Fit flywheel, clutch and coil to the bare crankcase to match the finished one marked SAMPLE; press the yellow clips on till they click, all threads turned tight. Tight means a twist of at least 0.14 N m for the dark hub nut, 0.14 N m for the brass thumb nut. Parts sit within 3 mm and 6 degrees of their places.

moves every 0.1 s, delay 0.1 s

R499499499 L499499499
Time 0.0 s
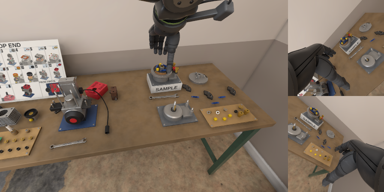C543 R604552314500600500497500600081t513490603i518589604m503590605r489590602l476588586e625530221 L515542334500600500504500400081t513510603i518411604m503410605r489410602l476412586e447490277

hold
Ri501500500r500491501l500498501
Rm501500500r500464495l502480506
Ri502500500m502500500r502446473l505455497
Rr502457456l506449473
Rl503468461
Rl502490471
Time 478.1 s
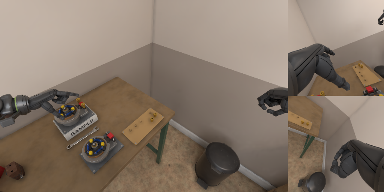C543 R604586325500600500465500594000t515532590i516547592m505537562r492534555l482533550e630559233 L431591335564575515453554430060t513510603i512411604m505463563r492466555l482467550e377581241

hold
hold
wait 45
L508500502498497502500t500492501i500508500
L518502506496494504500t500489497i500515492
L529503510494490506500t500486492i500516488
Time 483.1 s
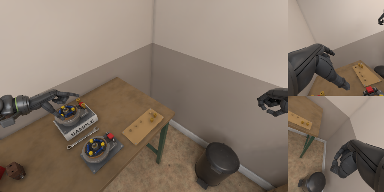C543 R604586325500600500465500594000t515532590i516547592m505537562r492534555l482533550e630559233 L432591335563576515453553429053t513506604i512417604m505463563r492466555l482467550e377579242

L537504512494487507500t500488487i501511488
L544503515493485509500t500489489i501510494
L549503516492483509500t500489494i501509499e512506537
L552503518492482510500t501491498i501504500
L553503520492481510500t501496499i501503500
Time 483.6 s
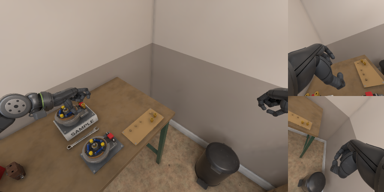C543 R604586325501600500465500594000t515532590i516547592m505537562r492534555l482533550e630559233 L446593341552584516461540417026t513488591i513436592m505463563r492466555l482467550e377577251

L553504521492480510500t500498500i500502500
L552506521492479510500t500499500
L552511519492480510500t500499500
L550516518492480511500i500502499m500500499e554514553
L548523516492481511500t500499500i500500499e551500550
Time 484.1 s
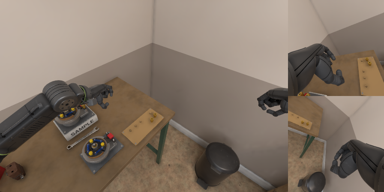C543 R604586325501600500465500594000t515532590i516547592m505537562r492534555l482533550e630559233 L467597349535592516481524405019t514483591i514439592m505463563r492466555l482467550e394588273

L545528516492481511500i500499500e548490547
L543533515491481511500e546481545
L541536514491481511500m500500501e545465546
L539538513491481511500e548452546
L536538513491481511500e555449542
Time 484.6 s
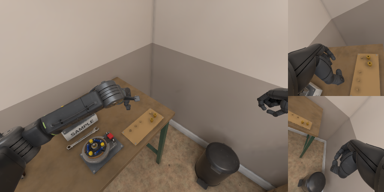C543 R604586325500600500465500594000t515532590i516547592m505537562r492534555l482533550e629559233 L488612357515598509507508401018t514482591i514439592m505463562r492466555l482467550e417580297

L534538514492481511500e565459534
L533538514493483510500e571474524
L532540513495488507500e566494512
L531542511e557510503
L526542508
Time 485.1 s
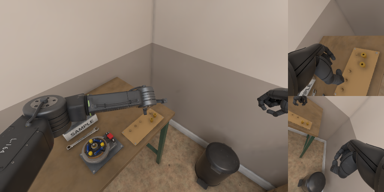C543 R604586325500600500465500594000t515532590i516547592m505537562r492534555l482533550e629559233 L500627362501600500529500404018t514482591i514439592m505463563r492466555l482467550e439570306

L520539505
L514534503
L509527501501500499500
L505518500
hold
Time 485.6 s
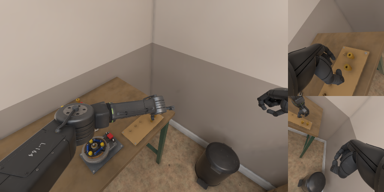C543 R604586325500600500465500594000t515532590i516547592m505537562r492534555l482533550e629559233 L509643365500600499531499405018t514482591i514439592m505463563r492466555l482467550e454578304

hold
hold
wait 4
L498499499
hold
hold
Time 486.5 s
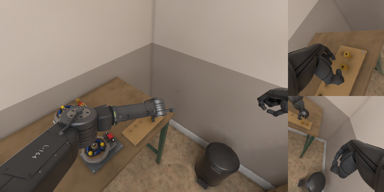C543 R604586325500600500465500594000t515532590i516547592m505537562r492534555l482533550e629559233 L509645365500600499531499405018t514482591i514439592m505463563r492466555l482467550e454579304

hold
L500504499
L501510500
L501515500e510514493
L501518500e511518491
L500516499e509516491
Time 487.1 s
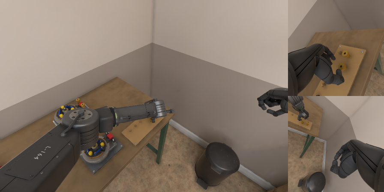C543 R604586325500600500465500594000t515532590i516547592m505537562r492534555l482533550e629559233 L510648366500600499531499405018t514482591i514439592m505463563r492466555l482467550e456580303

L500513499
L499507499
hold
hold
hold
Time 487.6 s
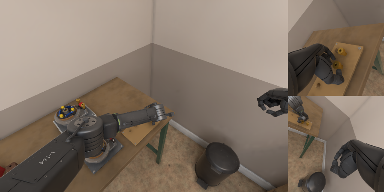C543 R604586325500600500465500594000t515532590i516547592m505537562r492534555l482533550e629559233 L510653366500600499531499405018t514482591i514439592m505463563r492466555l482467550e458585300

Lt500497500i500503500
Lt501495500i501505500
Li501505500
Li501505500
Li500505500
Lt500499500i500505500
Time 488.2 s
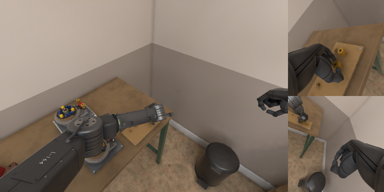C543 R604586325500600500465500594000t515532590i516547592m505537562r492534555l482533550e629559233 L510653366500600499531499405010t514477591i515445592m505463563r492466555l482467550e458585300

Lt500498500i500505500
Lt500500499i500501499
Lt500497498i500503498m500500498r500500499l500500499
Lt501496497i501504497m500500497r500500497l501500498
Li501504498
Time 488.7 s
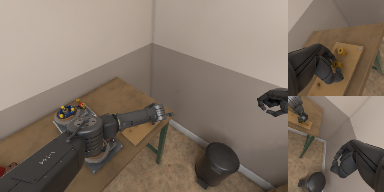C543 R604586325500600500465500594000t515532590i516547592m505537562r492534555l482533550e629559233 L510653366500600499531499405008t514476590i515448591m505463562r492466555l482467549e458585300

Lt501495498i501505498m500500497l501500498
Lt500496499m500500497r500500498l500500498
Lr500500498
Lm500500497r500500498l500500498
hold
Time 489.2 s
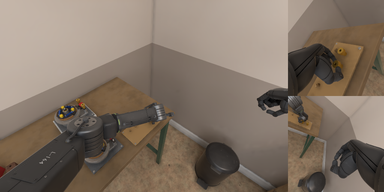C543 R604586325500600500465500594000t515532590i516547592m505537562r492534555l482533550e629559233 L510653366500600499531499405007t515476590i515449591m506463558r492466552l482467546e458585300

Lm500500497r500500498l500499498
L499497498
L498492498
L495486496500501500500m500499498r500499498l500499499
L490481493500502500500
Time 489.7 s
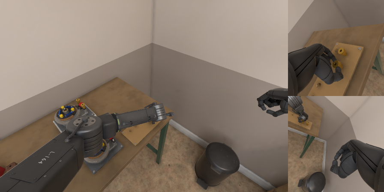C543 R604586325500600500465500594000t515532590i516547592m505537562r492534555l482533550e629559233 L510652366500600500531500405007t515476591i515449591m506463554r492466549l482466544e458585301

L483479487500505500500
L473480480500507500500
L465482474500509500500e443490502
L457484468500510500500r499499499e438479502
L452485464499511500500e436468500
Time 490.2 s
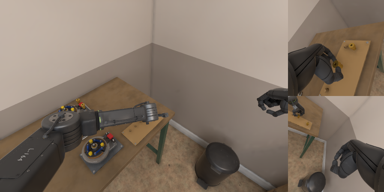C543 R604586325500600500465500594000t515532590i516547592m505537562r492534555l482533550e629559233 L501644359500600500522500403008t515476591i515449591m506462553r492465548l482465543e442582302

L449486461499512500500e435467494
L448486460498512500500e436473486
L448485460498512500500e437478479
L450485462498512500500e441482474
L453487464499511500500e446483471
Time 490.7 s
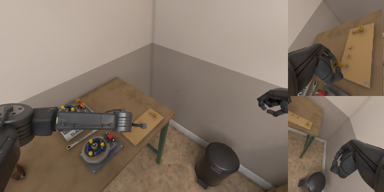C543 R604586325500600500465500594000t515532590i516547592m505537562r492534555l482533550e629559233 L480638343500600500505500400008t515476591i515449591m506462553r491464547l482465543e415571299

L458489468499510500500
L464492472499509501500
L472498478499507500500
L481506485
R499499499 L489509492499503500500e491507489
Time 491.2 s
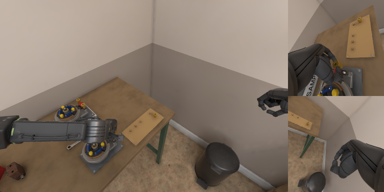C543 R604586325500600500465500594000t515532590i516547592m505537562r492534555l482533550e630559233 L465635331500600500492500400008t515476591i515449591m506462553r491464547l482465543e394566286

L495507496
hold
hold
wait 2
L500500499501499502500
L500501499502499504500
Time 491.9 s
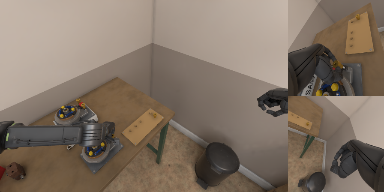C543 R604586325500600500465500594000t515532590i516547592m505537562r492534555l482533550e630559233 L463637330500600499490499400008t515476591i515449591m506462553r491464547l482465543e393567284

L500503499
L500505499
L500506499
L500506499
L499506499
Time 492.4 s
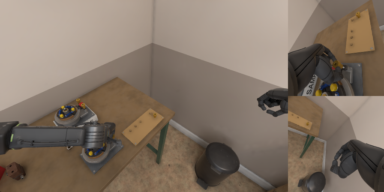C543 R604586325500600500465500594000t515532590i516547592m505537562r492534555l482533550e629559233 L464639331496600501491500400008t515476591i515449591m506462553r491464547l482465543e395568285

L499505499
L499503499
L499502499
hold
hold
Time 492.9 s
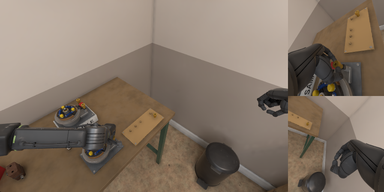C543 R604586325500600500465500594000t515532590i516547592m505537562r492534555l482533550e630559233 L464641331496600501491500400008t515476591i515449591m506462553r491464547l482465543e395570285

hold
Lt500498499i500503499
Lt500501500i500501500
Li500499500
Lt500502500i500498500
Lt500503500i500498500
Lt500502500
L493499500500500499500t500501500i500499500
L480498501499500497500t500499500i500498500m500501503r500500501l500501502
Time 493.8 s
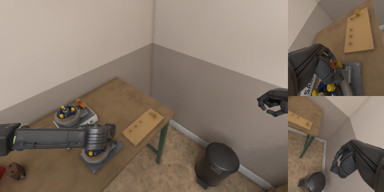C543 R604586325500600500465500594000t515532590i516547592m505537562r492534555l482533550e629559233 L464641331496600501491500400012t514479591i515446592m506462553r491464547l482465543e395570285

L479498497499500496500m500500505r500501503l500501503
L492498488m500500506r501503504l501502504
L513499485m500500505r500501505l500500503e505502505
L531500490m500500504l500500502
L533500502m500501503r500499503
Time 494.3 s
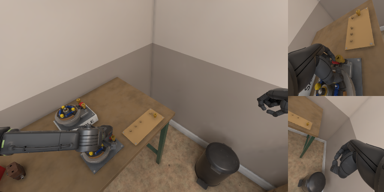C543 R604586325500600500465500594000t515532590i516547592m505537562r492534555l482533550e630559233 L461641328500600500492500400013t514478591i514442592m506463559r492466552l482466547e391569281

L527500512r500500502l500500501
L506499518i501505499
L483499518i500501500r500500501
L468499510m500500501r500500501l501500501
L464500497
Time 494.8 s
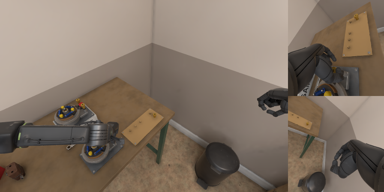C543 R604586325500600500465500594000t515532590i516547592m505537562r492534555l482533550e629559233 L466641333500600499491499400012t518479591i515444592m506464562r491466555l481466549e396570287

L472500487t495497499e481494482
L489501481t492495498l500501501e490498490
L514501482t496498499e506503506
L532500488t498499500
L535499501
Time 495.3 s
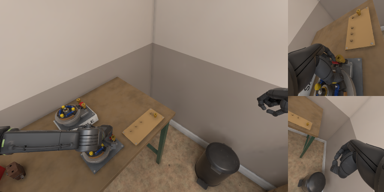C543 R604586325501600500465500594000t515532590i516547592m505537562r492534555l482533550e630558233 L462641328500600500492500400011t514477590i514443592m506464563r492466555l482467550e392569281

L527500511
L506499518i501504498
L482499518
L467499510
L463500497i499500501e478491480
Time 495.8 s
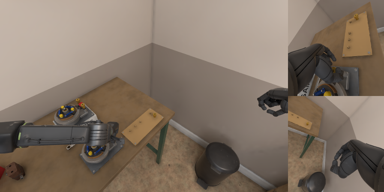C543 R604586325500600500465500594000t515532590i516547592m505537562r492534555l482533550e629559233 L466640333500600499491499400012t517478591i515444591m506464563r492466555l482467550e396570287

L472500487t495498499
L489501481t493495498
L514501481t497498499
L532500488t498500500
L535499501t499500500
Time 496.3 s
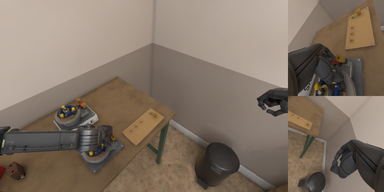C543 R604586325501600500465500594000t515532590i516547592m505537562r492534555l482533550e630558233 L462641328500600500492500400011t514477590i514443592m506464563r492466555l482467550e392569281

L527500511i501504498
L506499518i501505498
L482499519i500501499e495491498
L467499510
L463500497i500499500
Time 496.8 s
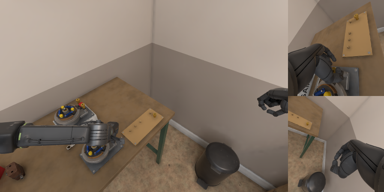C543 R604586325500600500465500594000t515532590i516547592m505537562r492534555l482533550e629559233 L465640334500600499491499400013t521480591i514444591m506464563r492466555l482467550e395569286

L472500486t495498499
L488501481t491496498
L513501481t496498499
L532500489t498499500
L535499500e525506523
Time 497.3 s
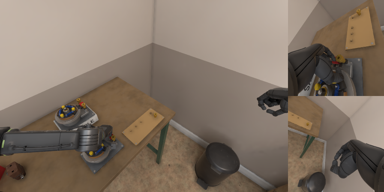C543 R604585325501600500465500594000t515532590i516547592m505537562r492534555l482533550e630559233 L463641328500600500492500400013t514477590i514440592m506464563r492466555l482467550e393570282

L527500511
L505499518i500505499
L482500519i500501500
L467500510
L464500497
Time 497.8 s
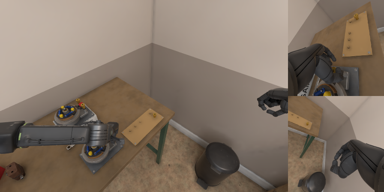C543 R604586325500600500465500594000t515532590i516547592m505537562r492534555l482533550e629559233 L465641333500600499491499400013t521480591i514444591m506464563r492466555l482467550e395570286

L472500487t495498499
L489501481t492495498
L513501481t496498499e506504505
L532500488t498499500e520507519
L534499501t499500500
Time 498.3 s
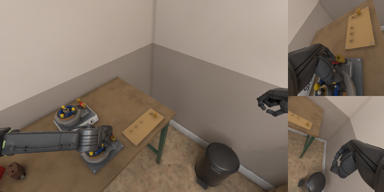C543 R604586325501600500465500594000t515532590i516547592m505537562r492534555l482533550e630558233 L462641328500600500492500400011t514477590i514443592m506464563r492466555l482467550e392570281

L527500512
L505499518i501504499
L482499518
L467499510
L464499497
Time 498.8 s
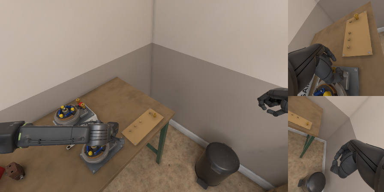C543 R604586325500600500465500594000t515532590i516547592m505537562r492534555l482533550e629559233 L464641333500600499491499400013t521480591i515444592m506464563r492466555l482467550e395570285

L472500487t495498500e481495481
L489501481t492495498e491499490
L513501481t496497499e506504505
L532500488t498499500e519507518
L534499500
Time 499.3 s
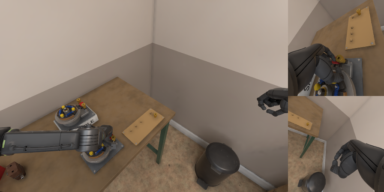C543 R604586325501600500465500594000t515532590i516547592m505537562r492534555l482533550e630558233 L462641328500600500492500400011t514477590i514443592m506464563r492466555l482467550e392569281

L527500511
L506500518
L483499519
L468499510
L463499497
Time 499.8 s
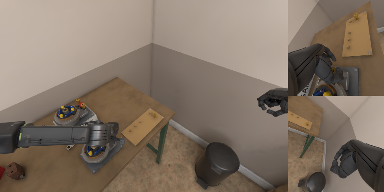C543 R604586325500600500465500594000t515532590i516547592m505537562r492534555l482533550e629559233 L466641333500600499491499400012t518478591i515444592m506464563r492466555l482467550e396571287

L471500487t495498499
L488501481t491495498
L513501481t496498498e506504505
L532500488t498499500e520507519
L535499501
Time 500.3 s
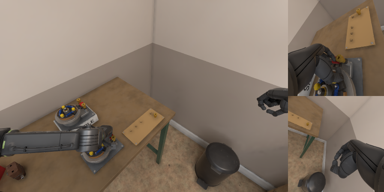C543 R604586325501600500465500594000t515532590i516547592m505537562r492534555l482533550e630558233 L462641328500600500492500400011t514477590i514443592m506464563r492466555l482467550e392570281

L527500511
L506499518
L482499519
L468499510
L463500497
